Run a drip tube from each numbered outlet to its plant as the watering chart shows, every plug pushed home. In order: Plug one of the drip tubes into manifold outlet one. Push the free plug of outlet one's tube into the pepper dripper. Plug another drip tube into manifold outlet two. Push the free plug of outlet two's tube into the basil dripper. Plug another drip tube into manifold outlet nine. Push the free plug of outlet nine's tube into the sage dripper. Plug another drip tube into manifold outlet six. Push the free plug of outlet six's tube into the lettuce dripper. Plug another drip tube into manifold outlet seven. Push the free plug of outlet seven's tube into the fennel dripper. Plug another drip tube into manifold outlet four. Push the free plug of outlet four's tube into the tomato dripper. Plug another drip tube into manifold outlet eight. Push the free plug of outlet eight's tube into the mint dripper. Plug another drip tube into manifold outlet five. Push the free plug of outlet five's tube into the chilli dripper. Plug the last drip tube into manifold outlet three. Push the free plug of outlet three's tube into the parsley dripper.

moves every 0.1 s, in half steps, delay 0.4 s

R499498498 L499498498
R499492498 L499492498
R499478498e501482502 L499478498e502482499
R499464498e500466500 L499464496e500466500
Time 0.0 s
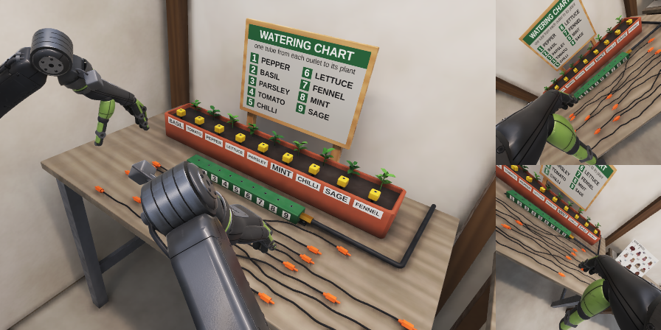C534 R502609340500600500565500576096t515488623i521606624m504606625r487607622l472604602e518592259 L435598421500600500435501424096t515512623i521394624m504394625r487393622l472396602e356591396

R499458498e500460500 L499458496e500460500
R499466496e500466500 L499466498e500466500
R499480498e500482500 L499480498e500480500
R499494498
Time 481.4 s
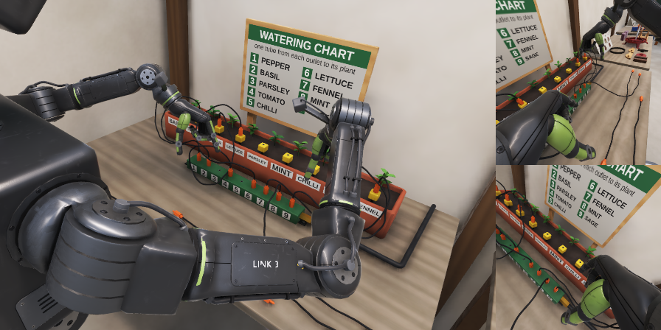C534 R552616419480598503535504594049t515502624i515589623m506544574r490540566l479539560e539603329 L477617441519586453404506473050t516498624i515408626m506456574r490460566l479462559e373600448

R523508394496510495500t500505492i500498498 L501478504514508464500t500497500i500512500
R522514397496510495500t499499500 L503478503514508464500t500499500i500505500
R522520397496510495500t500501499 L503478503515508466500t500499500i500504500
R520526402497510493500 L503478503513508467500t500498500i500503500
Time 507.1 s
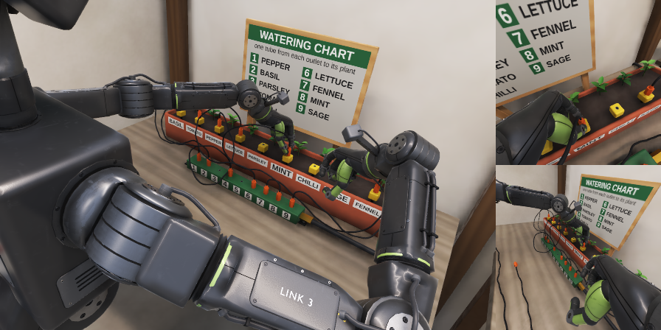C534 R551610396455589505502495600026t516518607i516575608m506544574r490540566l478539559e550598304 L541631470531590471438497422000t516463624i517441625m507455563r490457556l478458551e437586442

hold
hold
hold
L497494499
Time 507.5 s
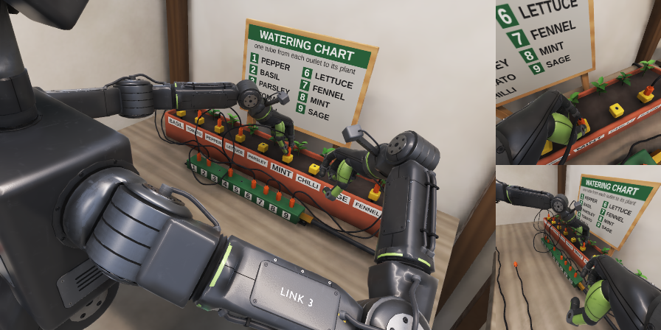C534 R551610396455589505502495600026t516518607i516575608m506544574r490540566l478539559e550598304 L541631470531590471438497422000t516463624i517441625m507455563r490457556l478458551e437586442

hold
Lt502482493i500519492
Lt501491496i499512495m500500503r500501502l500500501
L497496499t500506500i498497499m500501506r500502505l501501503
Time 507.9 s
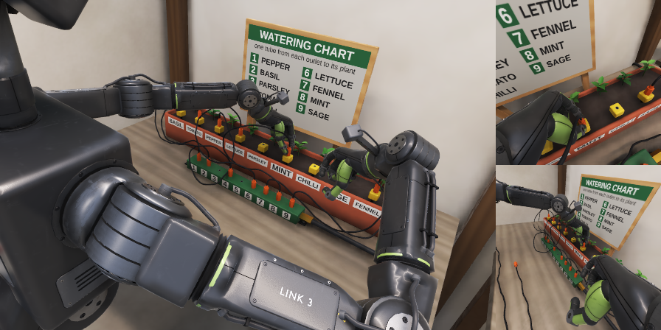C534 R551610396455589505502495600026t516518607i516575608m506544574r490540566l478539559e550598304 L541631470531591471438497422000t515463624i519441625m507455563r490457556l478458551e437586442

Lt501515500i498487500m499499508r500502505l501502505
L495496498t501516501i498485501m499501509r500501504
Lt501513501i498487501
Lt500505500i499496500m500501503r500500502l500500502
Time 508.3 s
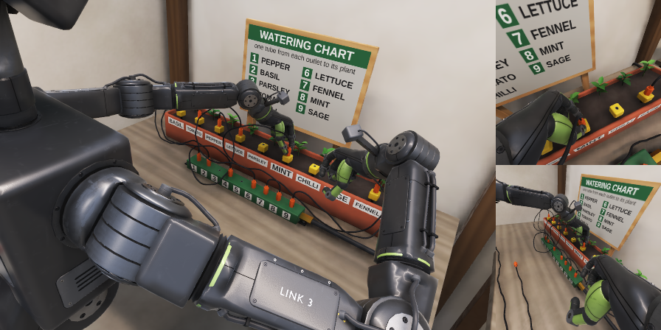C534 R551610396455589505502495600026t516518607i516575608m506544574r490540566l478539559e549598304 L542631470531590471438497422001t514464624i517441625m507456564r490457557l478458552e437586442

Lr500500502
Lr500500502l500500502
L494496500r500500502l500500502
L490490502r500500502
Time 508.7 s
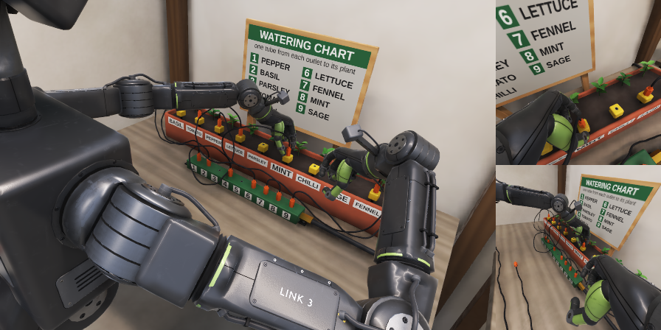C534 R551610396455589505502495600026t516518607i516575608m506544574r490540566l478539559e550598304 L541630470532590471437497422023t515480625i515426626m506457574r490459562l479460556e437586442

L484480508
L478468515503500501500r500501501l501501501
L468454521504500505500
L461442526507500508500
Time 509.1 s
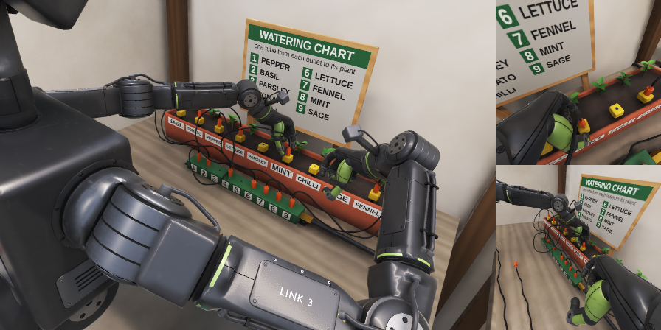C534 R551610396455589505502495600026t516518607i516575608m506544574r490540566l478539559e550598304 L541630470531590471437497422023t515479624i515427625m506457574r490459565l478460559e436586443

L458432529509500512500
L460424529512500515500
L463420525513500516500
L464420523513500516500
